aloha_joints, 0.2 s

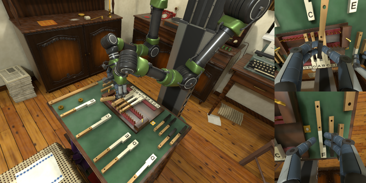R joints 11 -8 122 43 -110 94, 412 -210 830, 10 0 -99, -1 -100 0, 20, tips 0 -19 145, 12 18 146, -12 18 147. L joints -25 20 98 40 -105 115, 506 -47 885, 1 2 -100, -25 -97 -2, 5, tips 0 11 144, 12 -11 147, -12 -12 147. Torso joints 582. Base. Camera 869 364 1397, -58 -47 -66, -70 71 11
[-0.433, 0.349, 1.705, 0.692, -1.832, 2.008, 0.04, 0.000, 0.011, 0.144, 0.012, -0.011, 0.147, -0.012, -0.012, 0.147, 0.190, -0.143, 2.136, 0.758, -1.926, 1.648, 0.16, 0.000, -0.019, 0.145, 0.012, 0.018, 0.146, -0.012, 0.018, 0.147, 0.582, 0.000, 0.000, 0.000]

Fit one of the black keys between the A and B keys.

[-0.464, 0.285, 1.796, 0.657, -1.863, 2.322, 0.00, 0.000, -0.015, 0.129, 0.012, 0.015, 0.133, -0.012, 0.013, 0.134, 0.189, -0.142, 2.135, 0.758, -1.925, 1.648, 0.16, 0.000, -0.019, 0.145, 0.012, 0.018, 0.146, -0.012, 0.018, 0.146, 0.582, 0.000, 0.000, 0.000]
